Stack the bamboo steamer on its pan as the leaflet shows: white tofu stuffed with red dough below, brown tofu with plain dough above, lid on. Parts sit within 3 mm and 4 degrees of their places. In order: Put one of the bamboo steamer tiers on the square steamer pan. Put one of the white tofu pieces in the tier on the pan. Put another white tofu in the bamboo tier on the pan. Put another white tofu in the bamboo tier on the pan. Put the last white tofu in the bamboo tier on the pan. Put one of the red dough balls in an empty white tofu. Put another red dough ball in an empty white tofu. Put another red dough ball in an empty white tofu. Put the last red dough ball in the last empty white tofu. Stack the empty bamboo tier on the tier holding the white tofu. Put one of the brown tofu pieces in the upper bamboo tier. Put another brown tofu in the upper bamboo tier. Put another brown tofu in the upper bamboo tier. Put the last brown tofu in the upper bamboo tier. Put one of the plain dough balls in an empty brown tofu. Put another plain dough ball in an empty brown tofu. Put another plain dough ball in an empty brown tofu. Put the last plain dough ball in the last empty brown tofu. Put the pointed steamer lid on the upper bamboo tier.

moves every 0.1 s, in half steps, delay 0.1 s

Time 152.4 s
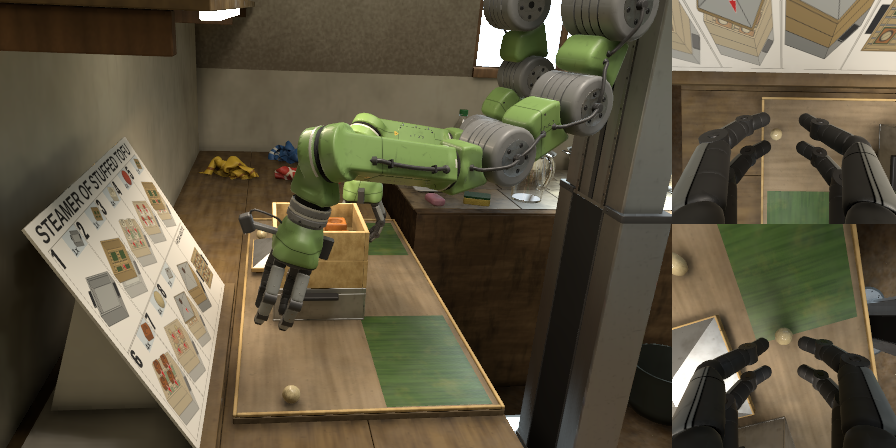C520 R521627593502599515599500485032t518476646i518524647m482524646r482477646e593568609 L481606450470595497491500600031t518524647i518476647m482477647r482523647e567550489

R501546502
R502548501
R502538499
R502520499
hold
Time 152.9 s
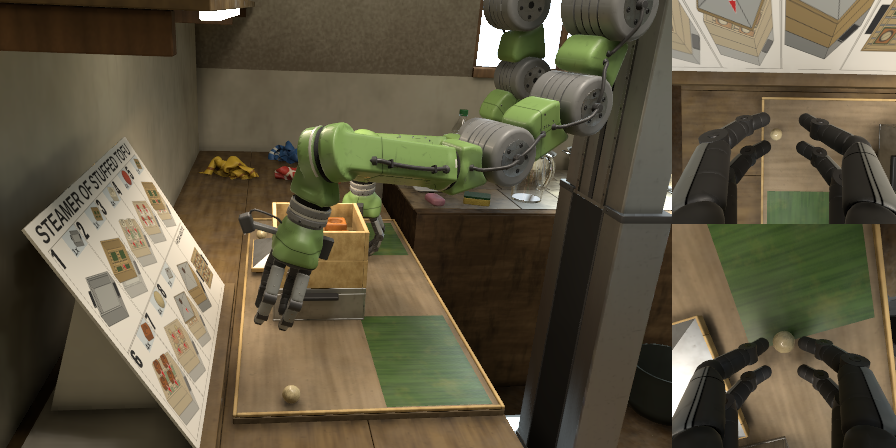C520 R521637593502599515599500485032t518476646i518524647m482524646r482477646e592570608 L481606450470595497491500600031t518524647i518476647m482477647r482523647e567551489

hold
Rt500509500i500491500
hold
R501500502
Rt500504500i500495499
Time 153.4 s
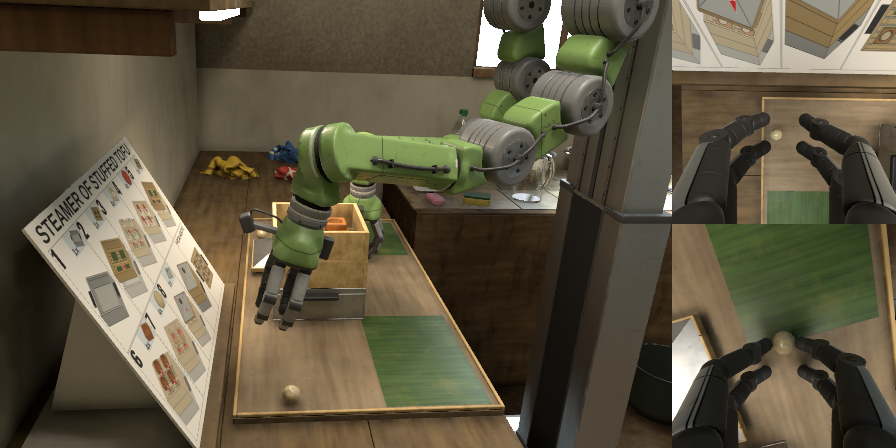C520 R521637593502599515599500485019t518483647i518518647m482524646r482477646e592570608 L481606450470595497491500600031t518524647i518476647m482477647r482523647e567550489

Rt501506499i500492498
Rt501507499i500489497
Rt501509498i500486496
Rt500510498i500484495
Rt500510496i500483494
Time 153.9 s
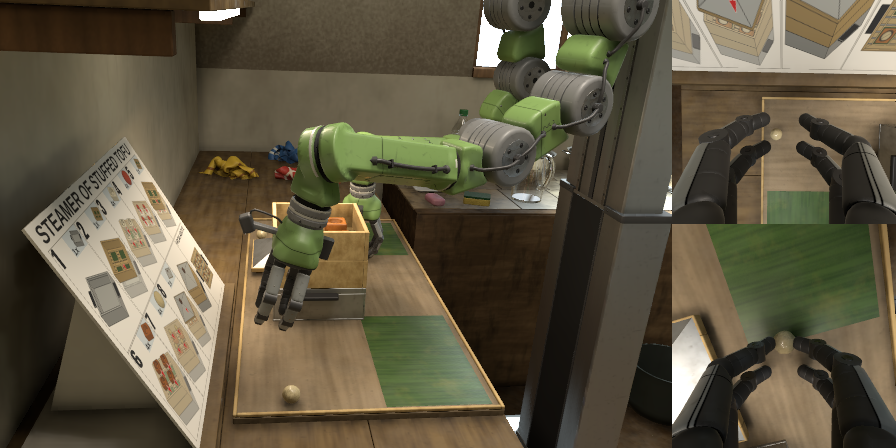C520 R521637593502599515599500485017t519484648i518517648m482524646r482477646e592570608 L481606450470595497491500600031t518524647i518476647m482477647r482523647e567550489

Rt499511495i500482493
hold
hold
R502488501
R502474501
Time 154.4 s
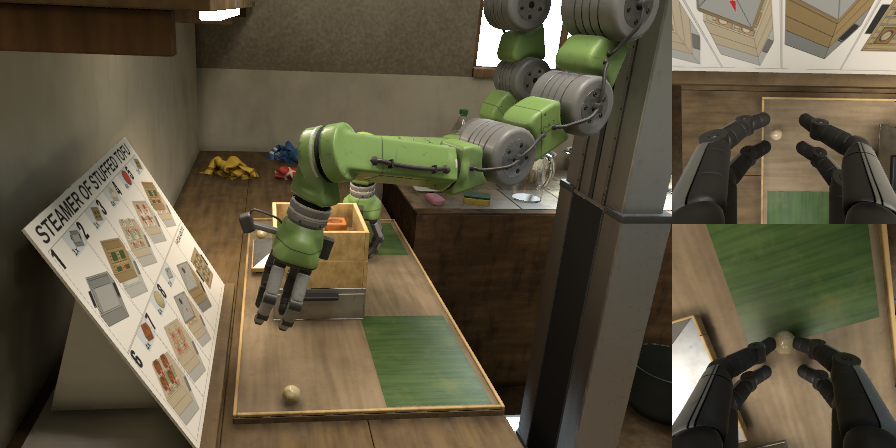C520 R521637593502599515599500485016t518485647i518517647m482524646r482477646e593570608 L481606450470595497491500600031t518524647i518476647m482477647r482523647e567550489

R499454496500502500500
R496434491
R493418479500506500500
R490410468500510500500
R485408456499514498500
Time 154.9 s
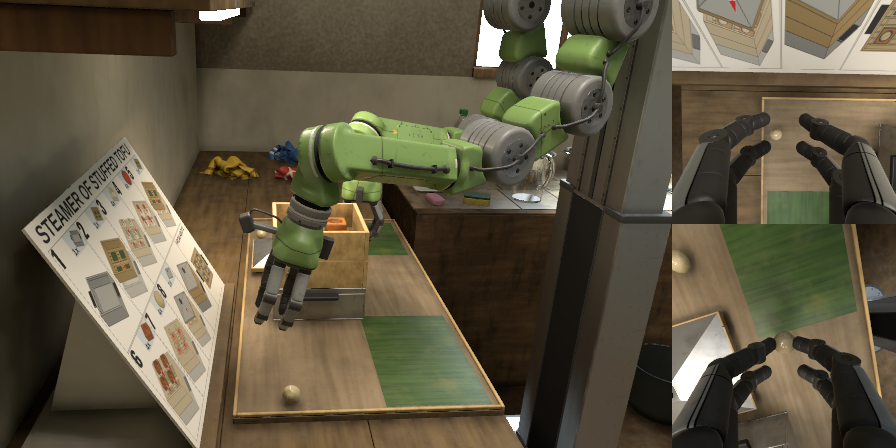C520 R519620589502599515598501482016t518485647i518517647m482524646r482477646e589565607 L481606450470595497491500600031t518524647i518476647m482477647r482523647e567550489

R481410449501516498500
R479412442501516498500
R477416436500518500500
R474424430500520500500
R472434425499524498500
